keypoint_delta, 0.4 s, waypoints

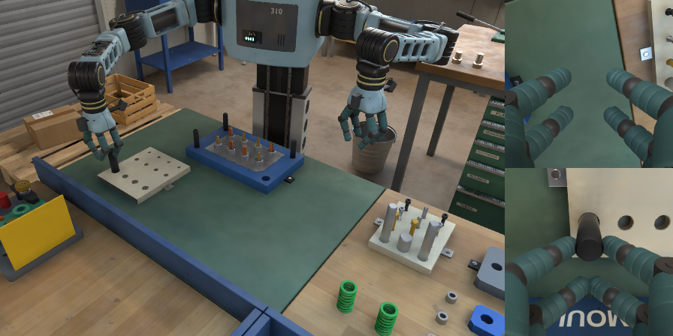R -389 606 930, 0 100 0, 79 0 -61, 16, tips 18 -16 131, 19 17 131, -19 6 128, -19 -6 127. L 262 503 848, 0 100 0, 59 0 -81, 27, tips 18 21 131, 19 -22 131, -19 -21 131, -19 21 131. Base. Camera 1570, 0 57 82, 100 -1 0

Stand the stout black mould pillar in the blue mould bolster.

R510470500511500491489500509t500514494i500478490m500491496r500509495 L501500501502500494497500502t500500500i500500500m500501500r500500500 B500500500
